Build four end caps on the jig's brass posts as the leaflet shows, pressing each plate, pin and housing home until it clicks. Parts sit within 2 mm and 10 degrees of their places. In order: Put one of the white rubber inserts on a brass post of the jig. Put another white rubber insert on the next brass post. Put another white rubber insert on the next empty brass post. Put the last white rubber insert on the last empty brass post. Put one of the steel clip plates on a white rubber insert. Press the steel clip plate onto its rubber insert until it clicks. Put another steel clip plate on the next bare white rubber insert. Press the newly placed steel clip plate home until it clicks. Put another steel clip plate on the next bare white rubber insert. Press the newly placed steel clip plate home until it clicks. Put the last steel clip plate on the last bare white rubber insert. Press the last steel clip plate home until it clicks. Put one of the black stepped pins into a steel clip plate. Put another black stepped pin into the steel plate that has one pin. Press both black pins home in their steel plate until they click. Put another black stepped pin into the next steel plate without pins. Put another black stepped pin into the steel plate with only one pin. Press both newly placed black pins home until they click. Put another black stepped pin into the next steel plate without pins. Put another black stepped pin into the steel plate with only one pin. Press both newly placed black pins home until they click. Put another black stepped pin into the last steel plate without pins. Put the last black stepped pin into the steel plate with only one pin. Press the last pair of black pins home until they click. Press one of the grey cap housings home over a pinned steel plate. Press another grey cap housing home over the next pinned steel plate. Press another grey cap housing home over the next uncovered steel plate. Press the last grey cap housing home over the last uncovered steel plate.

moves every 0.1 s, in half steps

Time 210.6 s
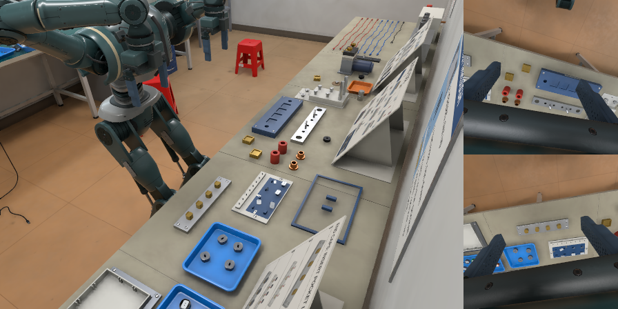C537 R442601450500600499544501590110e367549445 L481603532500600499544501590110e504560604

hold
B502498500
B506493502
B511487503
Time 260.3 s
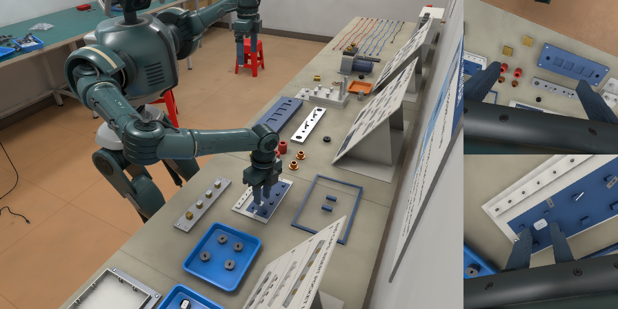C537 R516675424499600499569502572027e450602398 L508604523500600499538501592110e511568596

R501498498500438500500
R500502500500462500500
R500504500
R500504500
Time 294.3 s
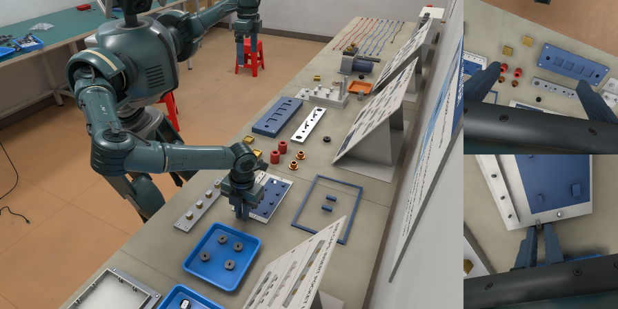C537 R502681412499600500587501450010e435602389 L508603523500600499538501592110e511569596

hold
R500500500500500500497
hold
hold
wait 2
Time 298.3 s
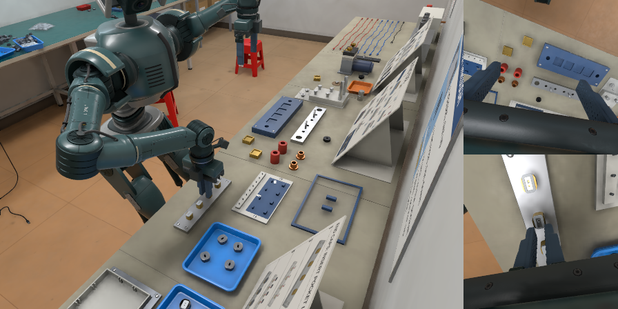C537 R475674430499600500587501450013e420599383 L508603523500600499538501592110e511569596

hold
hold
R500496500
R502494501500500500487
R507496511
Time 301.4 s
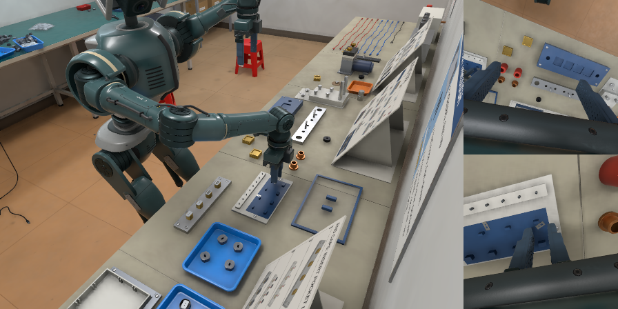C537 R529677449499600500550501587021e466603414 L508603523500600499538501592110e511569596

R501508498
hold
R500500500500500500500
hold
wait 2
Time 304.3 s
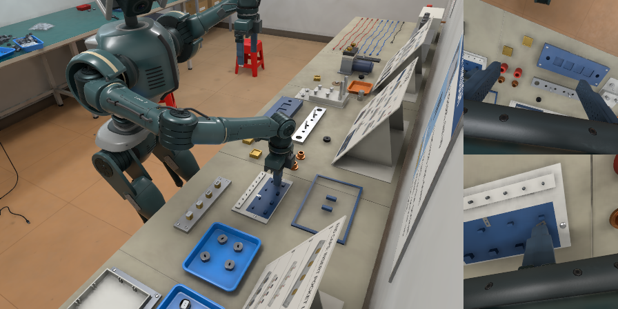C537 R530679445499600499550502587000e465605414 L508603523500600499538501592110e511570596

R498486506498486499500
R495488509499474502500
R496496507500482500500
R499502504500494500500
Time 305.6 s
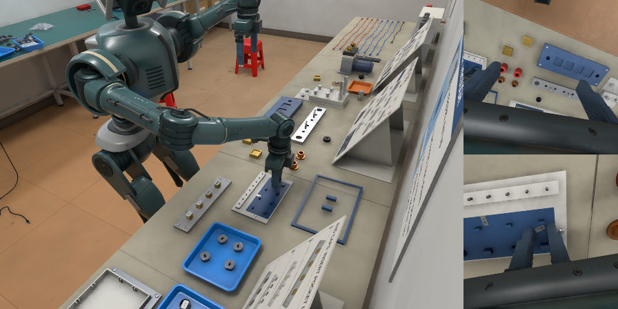C537 R529680446499600499541501591021e465605414 L508603523500600499538501592110e511569596

hold
R501502498
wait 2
R498502493499498502500
R495502488
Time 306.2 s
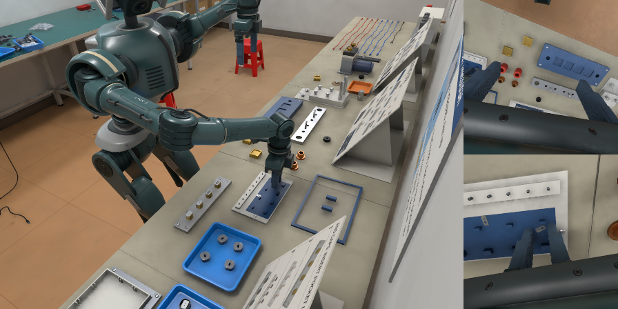C537 R529680446499600499540502592022e465605414 L508603523500600499538501592110e511569596

R493502484500504500500
R493502484500510500500
R493502486500512500500
R493502486500510500500
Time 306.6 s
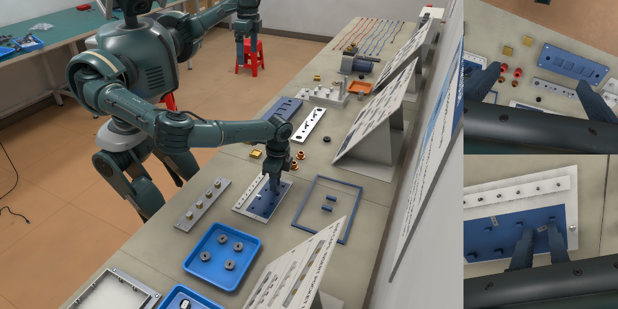C537 R528680443499600499546501589021e463605412 L508603523500600499538501592110e511569596

R492502485499508502500
R492502485499506502500
R492502488500504500500
R493502489
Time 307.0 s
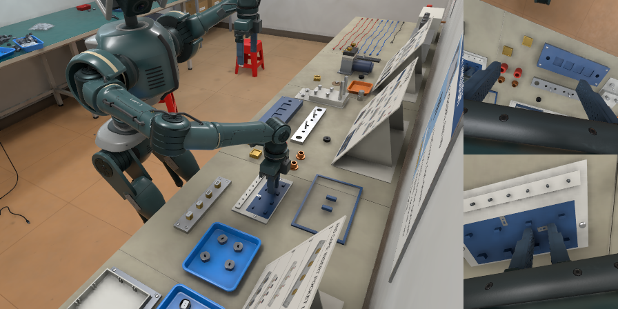C537 R526680440499600499550501587021e462605409 L508603523500600499538501592110e511569596

R496502492
hold
hold
hold
R502500501
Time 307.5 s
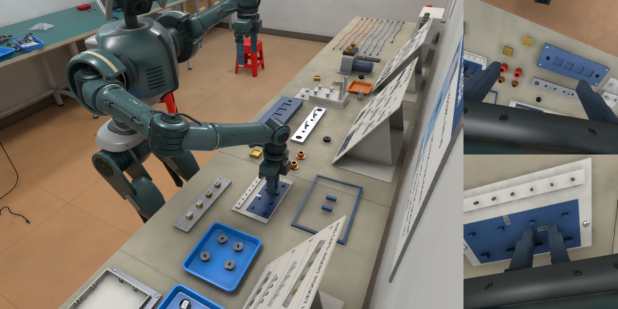C537 R526680439499600499550502587021e461605409 L508603523500600499538501592110e511569596

R502498504
R502494504
R502488504
R507482511501500498500
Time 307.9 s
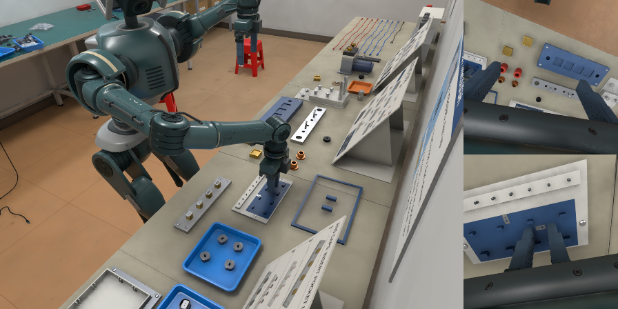C537 R526678440499600499550502587021e461604409 L508603523500600499538501592110e511569596

R513482522503500497500
R517488530505502497500
R517496530505502497500
R511504518
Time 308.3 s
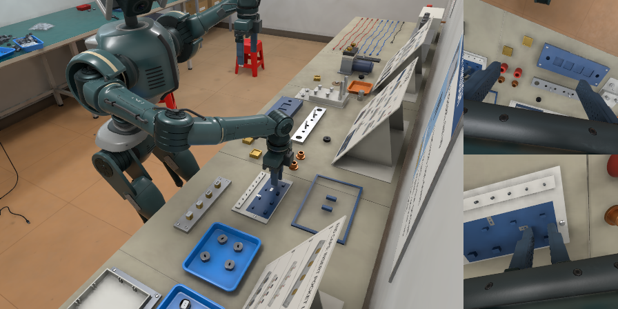C537 R529676446501600502550498586021e463604411 L508603523500600499538501592110e511569596

R505506507
hold
R500502500
hold
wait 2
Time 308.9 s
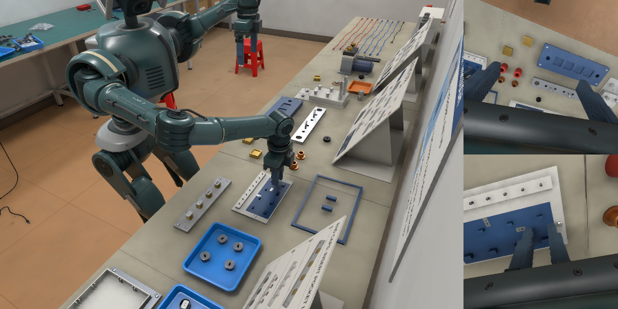C537 R530677446502600502550498586021e464604412 L508603523500600499538501592110e511569596

R501508498
R501514498502500501500
R500514500
R502508501
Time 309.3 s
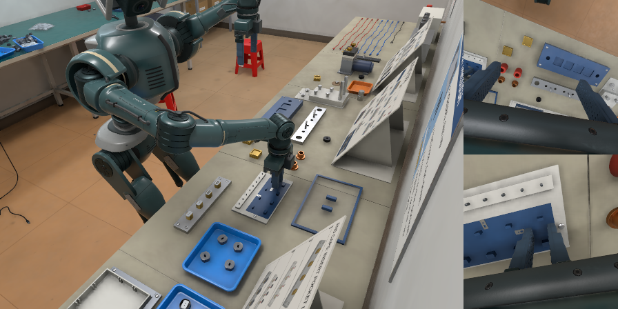C537 R530680446501600503550497586021e464606413 L508603523500600499538501592110e511569596

R501506498
hold
R500502500
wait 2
R498502493500504500500
R495502488500510500500
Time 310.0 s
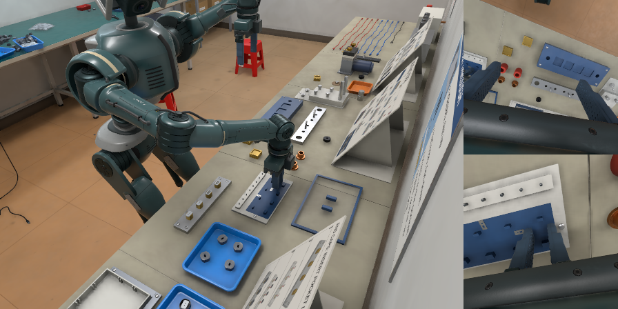C537 R530680446501600503551497586021e464606413 L508603523500600499538501592110e511569596

R493502484
R492502485
R492502485500502500500
R490502487
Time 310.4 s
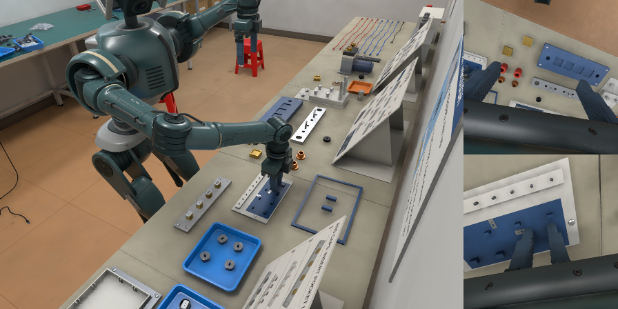C537 R528680442501600502554497584021e462606410 L508603523500600499538501592110e511569596

R492502485
R490502484
R490502487
R490502487
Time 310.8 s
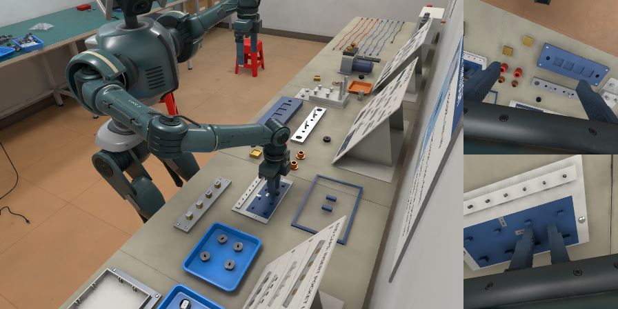C537 R526680439501600502555497584021e460606408 L508603523500600499538501592110e511569596

R492502485
R492502488
R492502488
R492502485
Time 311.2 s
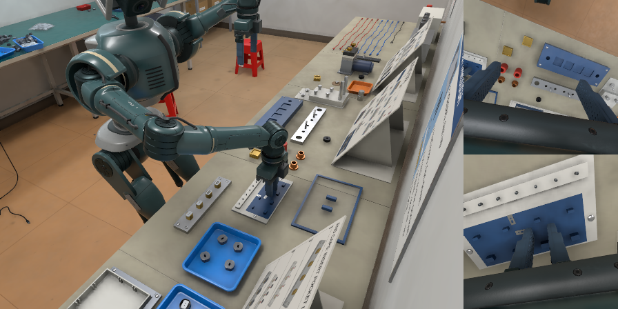C537 R525680437501600502555497584020e458605405 L508603523500600499538501592110e511569596

R490502484
R490502487
R492502485
R492502485
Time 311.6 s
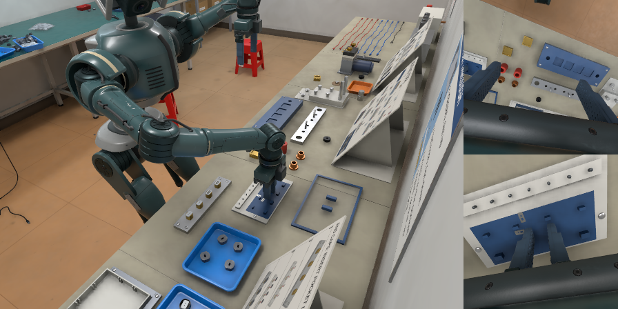C537 R523680434501600502555497584021e456605403 L508603523500600499538501592110e511569596

R490502484
R490502487
R490502487
R493502486
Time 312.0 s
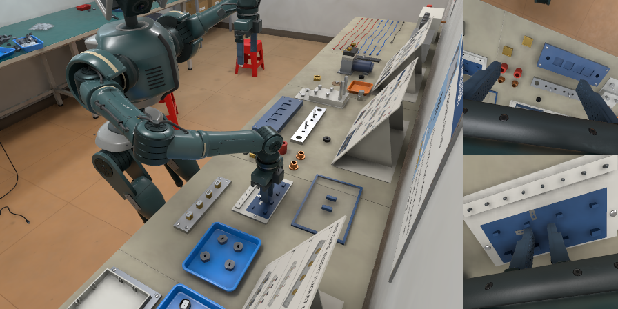C537 R520680431501600502555497584021e453605401 L508603523500600499538501592110e511569596

R492502485
R492502485
R492502488501498498500
R492502488
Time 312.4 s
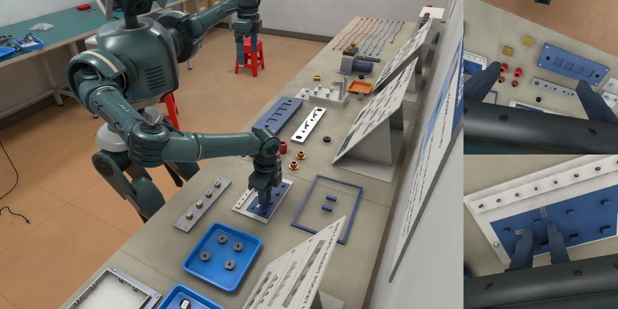C537 R519680428502600502554497584021e451605399 L508603523500600499538501592110e511569596

R490502487500496500500
R490502487500494500500
R490502487500494500500
R492502488
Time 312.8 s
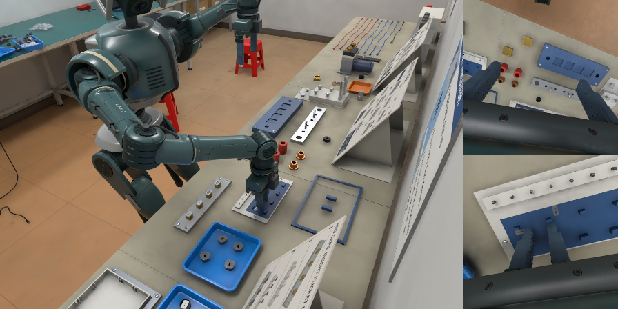C537 R517680425502600502552497586021e448605397 L508603523500600499538501592110e511569596

R492502488502498501500
R493502486
R492502485500498500500
R492502485
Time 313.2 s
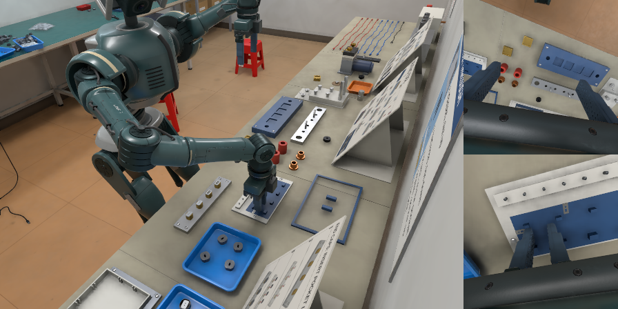C537 R515680422501600503550497586021e446604395 L508603523500600499538501592110e511569596

R493502486
R495502488
R495502493
R496502499
